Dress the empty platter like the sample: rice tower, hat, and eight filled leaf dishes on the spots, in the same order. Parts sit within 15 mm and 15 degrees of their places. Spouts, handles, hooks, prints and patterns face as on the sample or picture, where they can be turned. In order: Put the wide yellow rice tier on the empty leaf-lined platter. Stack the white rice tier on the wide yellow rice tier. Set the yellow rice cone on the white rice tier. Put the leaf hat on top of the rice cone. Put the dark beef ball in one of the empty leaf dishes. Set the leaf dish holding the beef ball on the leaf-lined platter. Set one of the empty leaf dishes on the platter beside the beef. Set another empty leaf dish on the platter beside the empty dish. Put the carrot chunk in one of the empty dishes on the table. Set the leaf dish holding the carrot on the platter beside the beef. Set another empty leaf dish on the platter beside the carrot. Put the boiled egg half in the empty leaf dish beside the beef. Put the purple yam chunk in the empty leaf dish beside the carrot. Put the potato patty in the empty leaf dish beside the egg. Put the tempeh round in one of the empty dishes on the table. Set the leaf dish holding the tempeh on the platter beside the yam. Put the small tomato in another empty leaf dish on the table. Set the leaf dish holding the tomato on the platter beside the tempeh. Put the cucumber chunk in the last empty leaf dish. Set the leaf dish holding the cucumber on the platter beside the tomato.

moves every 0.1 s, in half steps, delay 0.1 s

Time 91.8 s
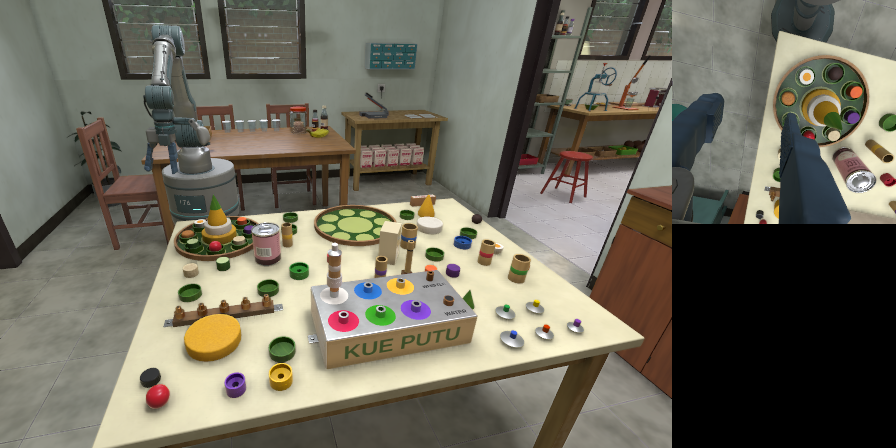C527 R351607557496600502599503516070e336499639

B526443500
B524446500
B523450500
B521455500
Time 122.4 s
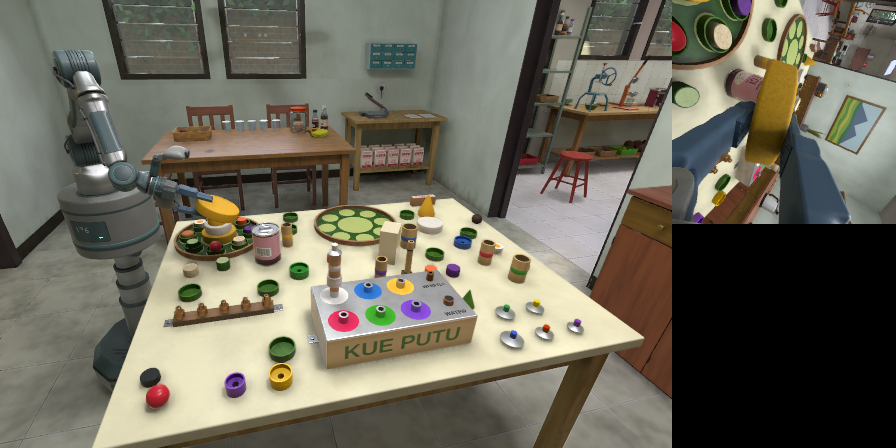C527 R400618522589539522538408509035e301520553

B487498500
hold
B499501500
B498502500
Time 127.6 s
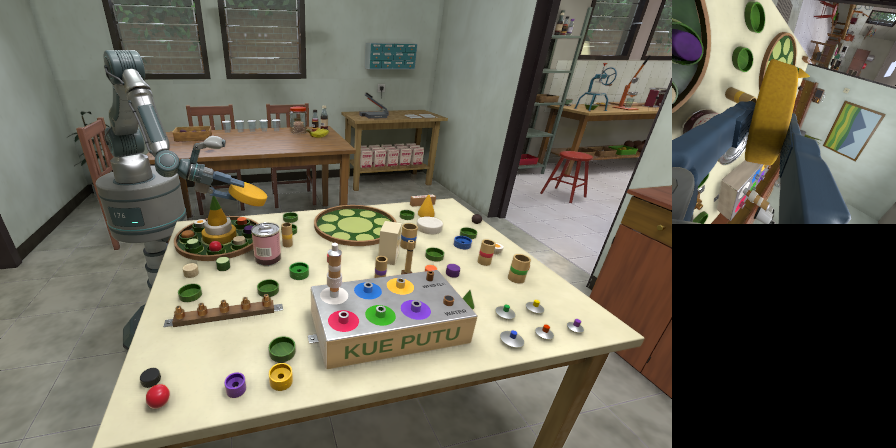C527 R419618553589539522538408509035e320520585

B491506500
R498496502 B491506500
B491506500
B491505500
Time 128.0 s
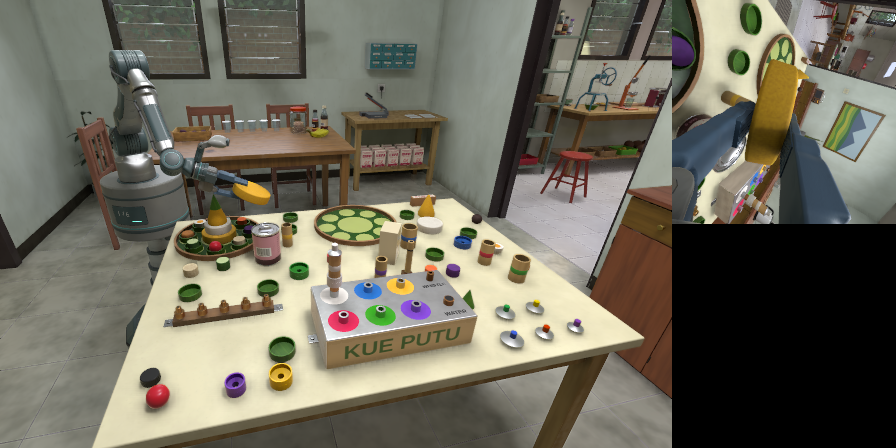C527 R422618557589539522538408509035e322520588

B491505500
B492505500
B493504500
B494504500
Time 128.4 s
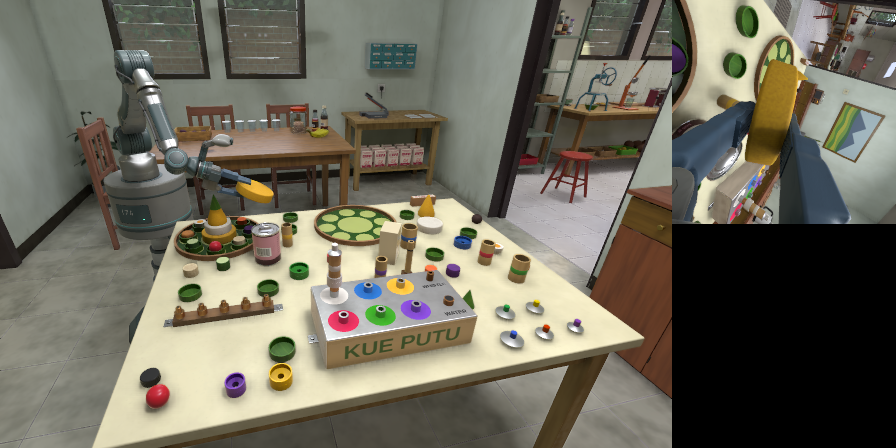C527 R424618560589539522538408509035e324520591

B495503500
B496503500
hold
B499501500
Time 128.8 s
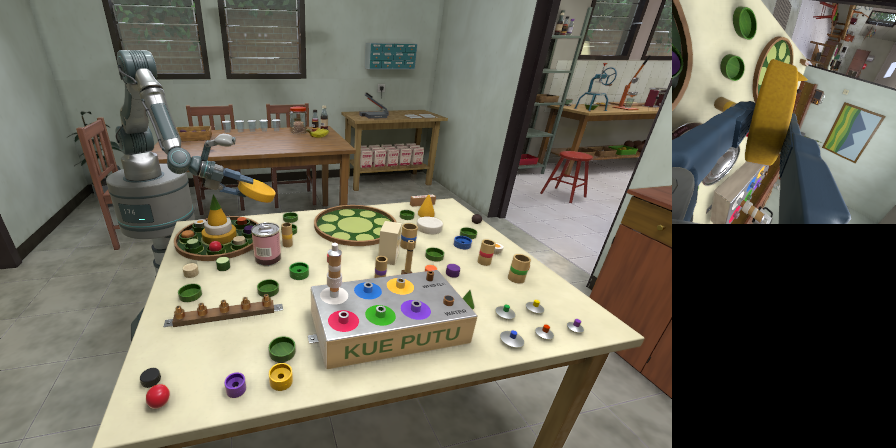C527 R425618562589539522538408509035e325520593

B499500500
B498501500
B497502500
B495503500
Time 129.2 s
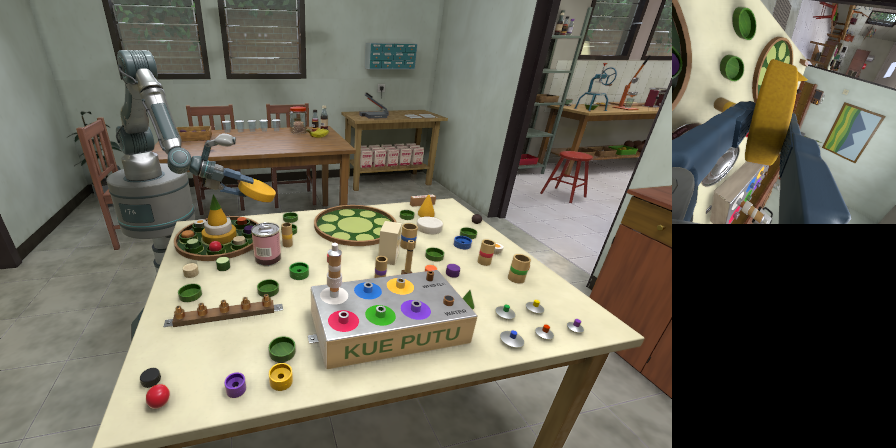C527 R426618562589539522538408509035e326520594

B494503500
B493504500
B493505500
B492505500
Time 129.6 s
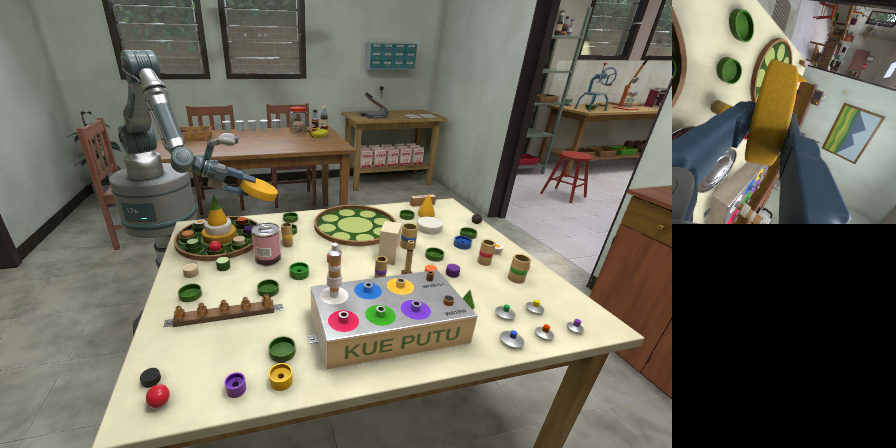C527 R427618565589539522538408509035e327520596

B491505500
B490506499
B491506499
B491506500
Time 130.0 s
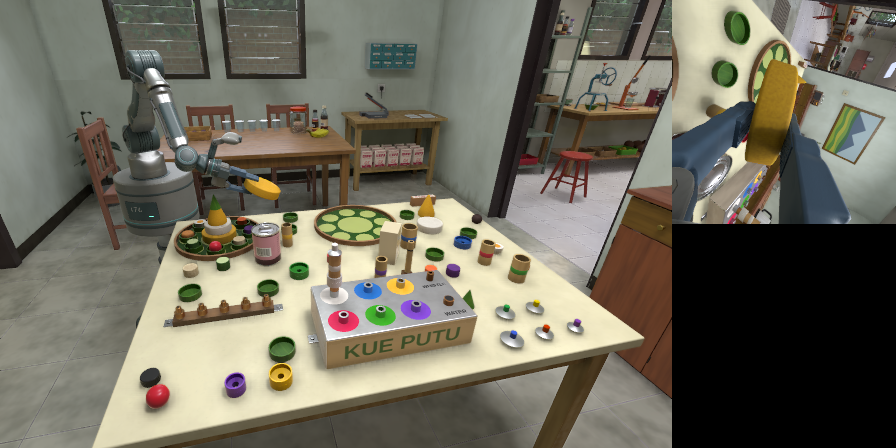C527 R430618568589539522538408509035e330520599

B492505500
B492505500
B493504500
B494503500
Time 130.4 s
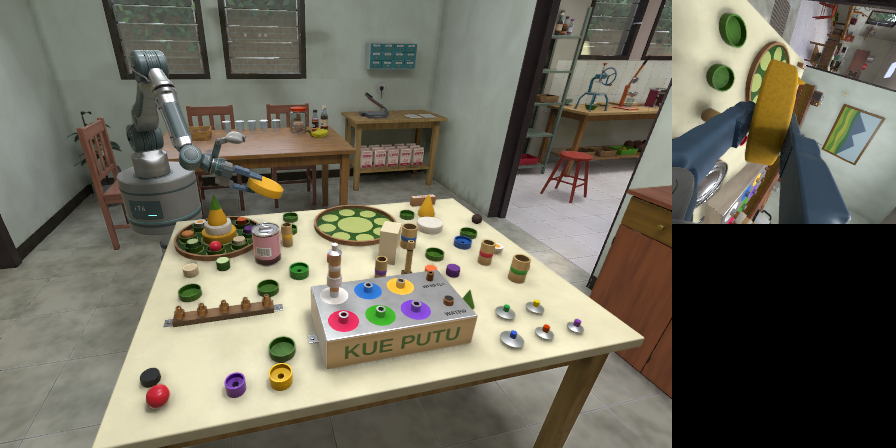C527 R432618571589539522538408509035e332520603

B496503500
B497502500
hold
hold
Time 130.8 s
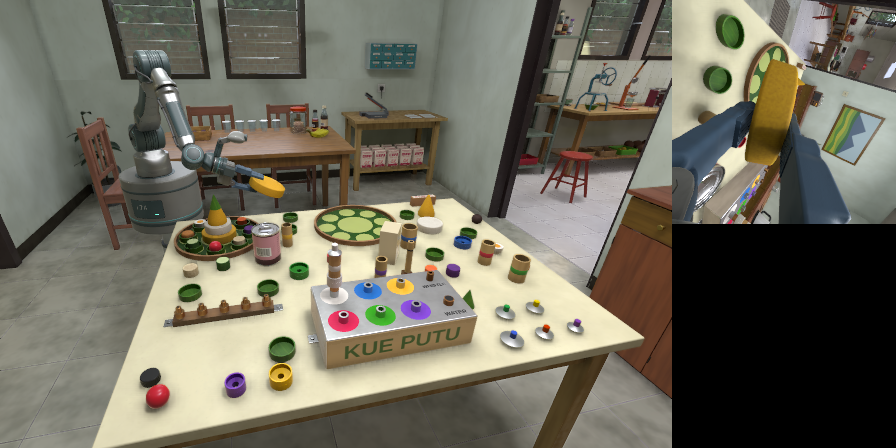C527 R433618573589539522538408509035e333520605

B500501500
B499503500
B498505500
B498506500
